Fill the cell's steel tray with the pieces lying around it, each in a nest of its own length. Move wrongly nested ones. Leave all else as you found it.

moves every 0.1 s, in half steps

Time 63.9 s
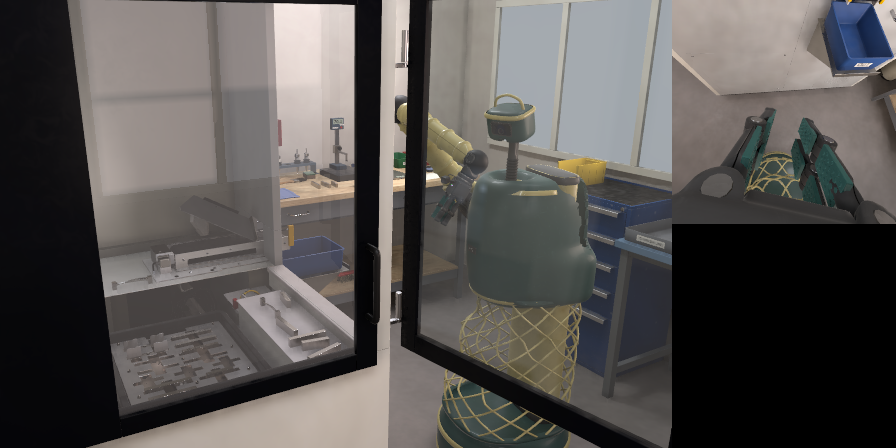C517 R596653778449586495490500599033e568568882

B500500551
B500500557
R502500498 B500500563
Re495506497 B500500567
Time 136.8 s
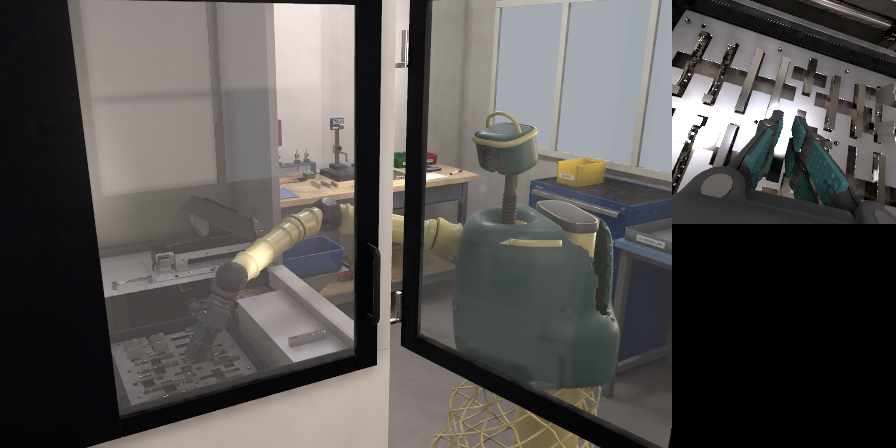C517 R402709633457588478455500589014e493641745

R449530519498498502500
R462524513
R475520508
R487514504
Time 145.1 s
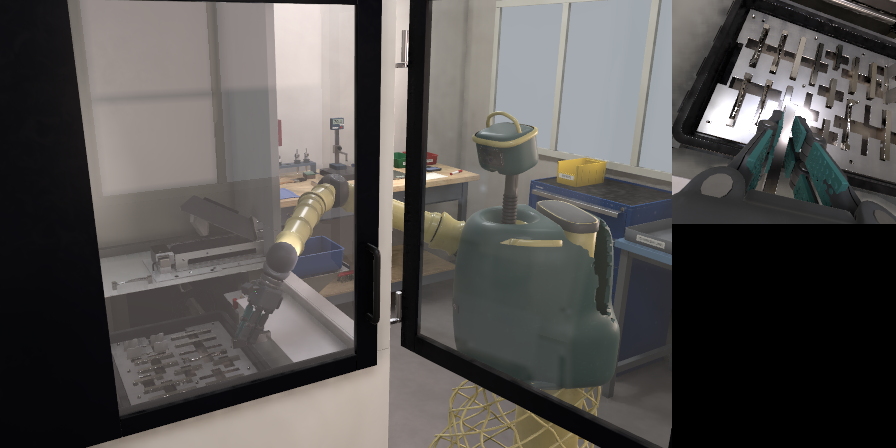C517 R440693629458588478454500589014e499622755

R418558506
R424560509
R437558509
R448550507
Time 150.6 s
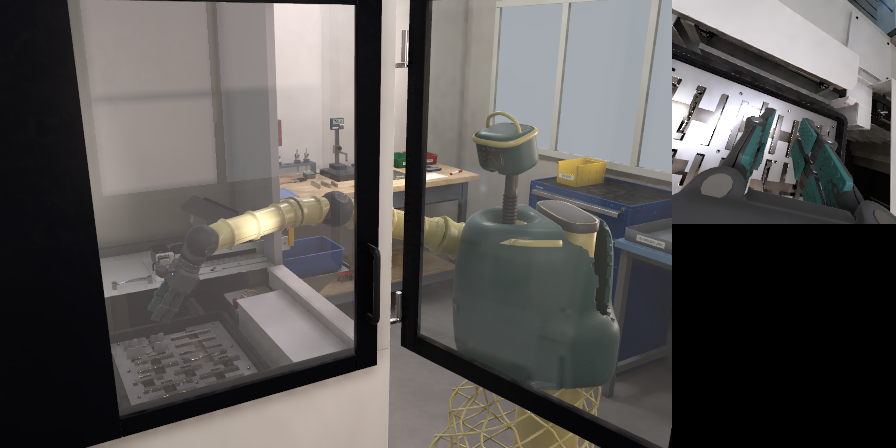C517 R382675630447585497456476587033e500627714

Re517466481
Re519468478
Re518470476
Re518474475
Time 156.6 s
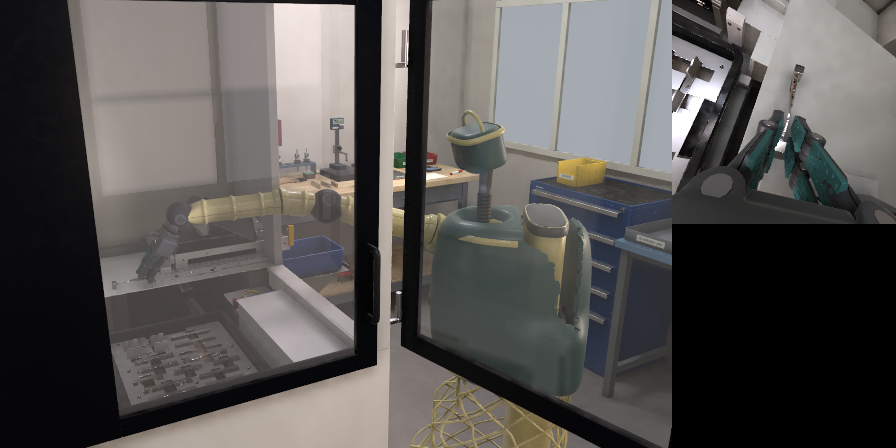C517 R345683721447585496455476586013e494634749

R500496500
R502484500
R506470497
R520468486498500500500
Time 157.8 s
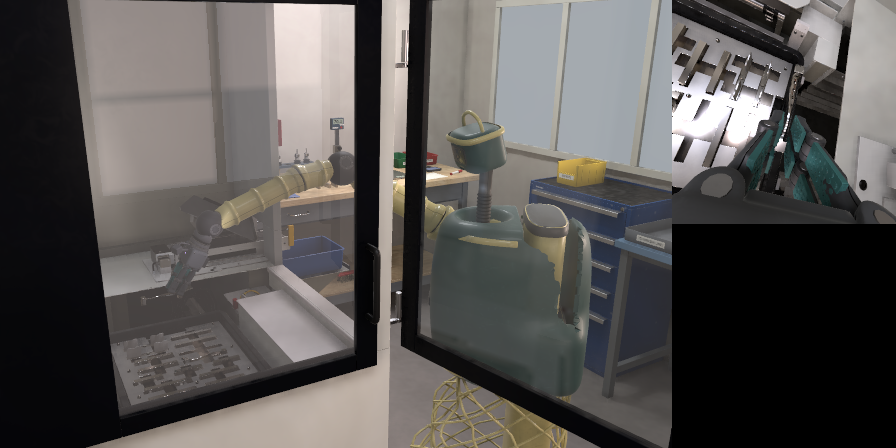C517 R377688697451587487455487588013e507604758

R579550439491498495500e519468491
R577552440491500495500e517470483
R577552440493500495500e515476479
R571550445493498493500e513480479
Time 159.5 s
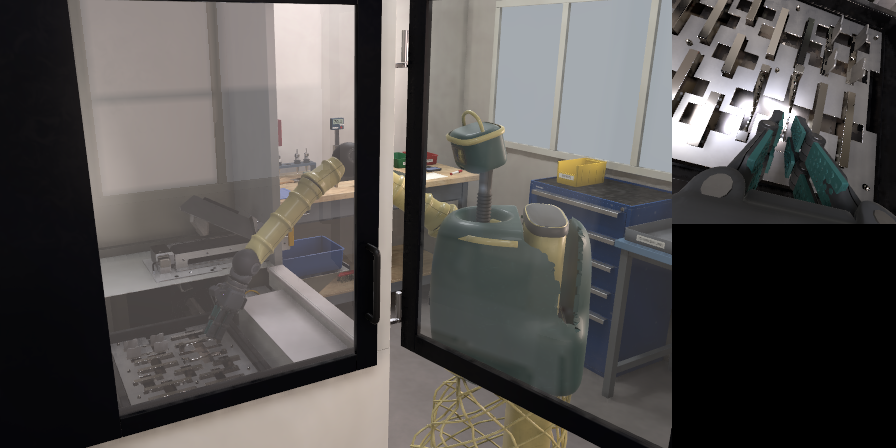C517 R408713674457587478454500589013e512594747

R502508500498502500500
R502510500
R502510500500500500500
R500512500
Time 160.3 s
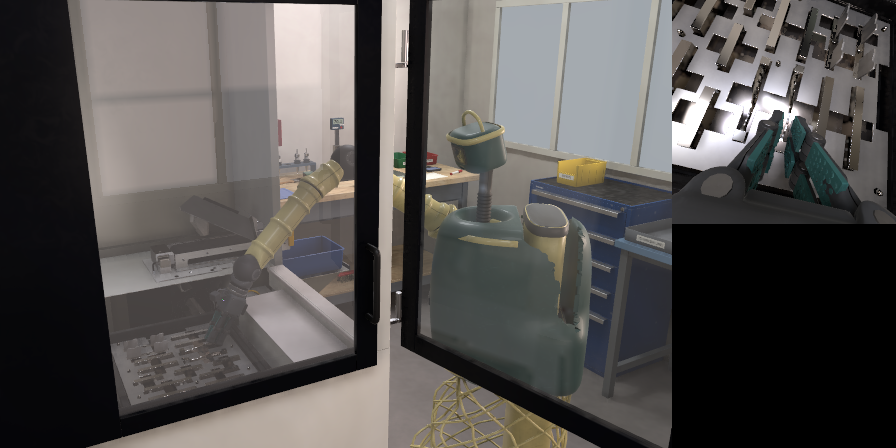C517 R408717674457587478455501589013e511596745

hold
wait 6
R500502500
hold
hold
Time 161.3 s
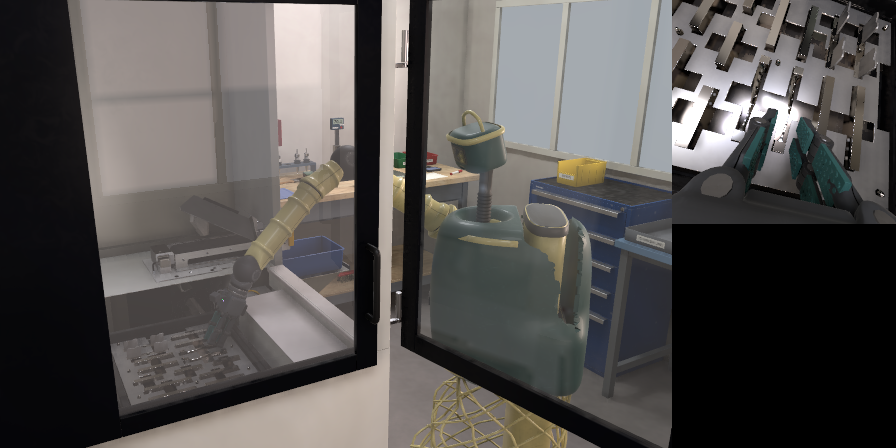C517 R408718674457587478455500589027e511596745

R500488500
R502472500
R504452497
R509442494500500500506
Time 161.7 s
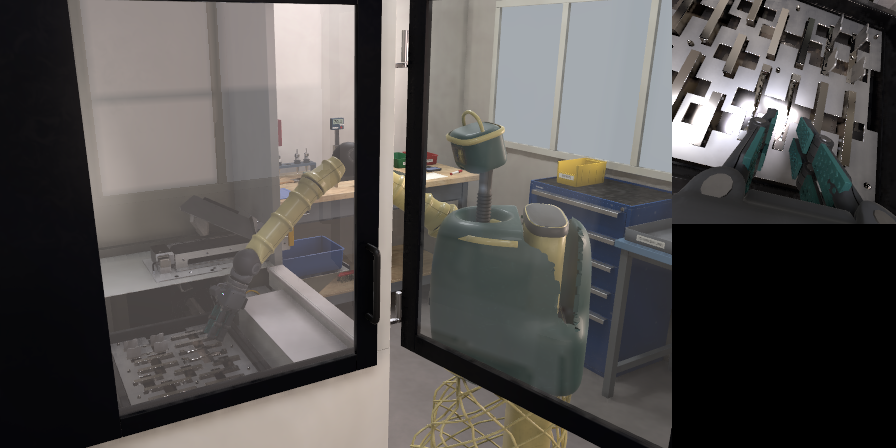C517 R409711674457587478455501589027e513594747

R522436486e529462501
R538438475500500500540e537452489
R551438465500500500540e542450484
R555440464500500500540e544450484
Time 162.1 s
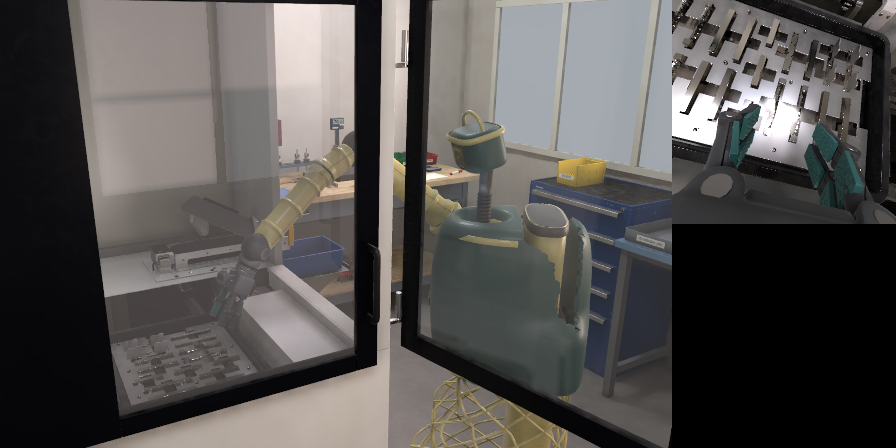C517 R417697668457587477455501589078e520584746

R551448467500500498540e542456484
R545454470500500498527e536462487
R540464473
R531470478
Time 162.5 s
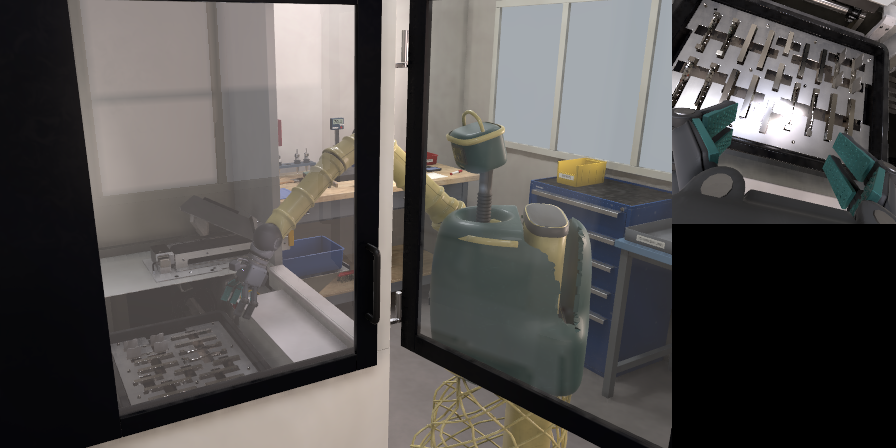C517 R427688662457587477455501589111e529575742

R522478486
R516484489
hold
hold
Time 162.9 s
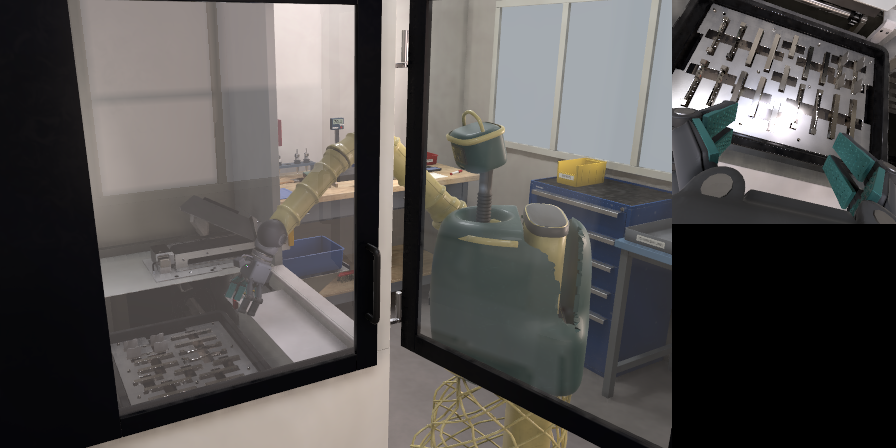C517 R430685660457587477455501589111e532573742

R500500500
hold
hold
hold
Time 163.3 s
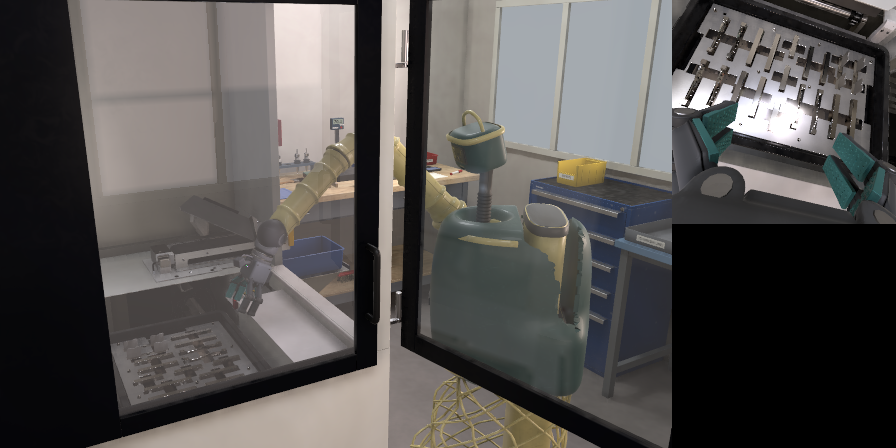C517 R430685660457587477455501589111e532573742

hold
hold
hold
hold
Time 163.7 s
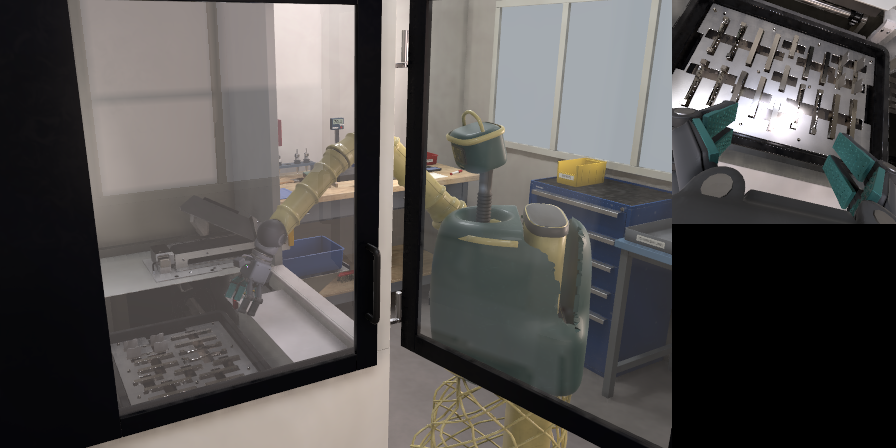C517 R430685660457587477455501589111e532573742

done
